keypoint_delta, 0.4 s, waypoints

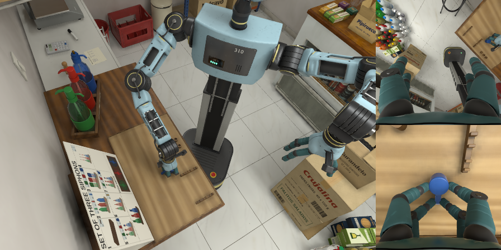R -20 1130 465, 0 100 0, 49 0 -87, 29, tips 18 -21 130, 19 24 130, -19 9 130, -19 -13 130. L 407 661 313, 0 100 0, -94 0 35, 112, tips 19 66 131, 19 -66 131, -19 -66 131, -19 66 131. Base. Camera 1165, 5 84 54, 100 -7 0

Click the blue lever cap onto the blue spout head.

R493487506508500487492500514t500527487i500459476m500462470r500539472 L500500500 B500500500
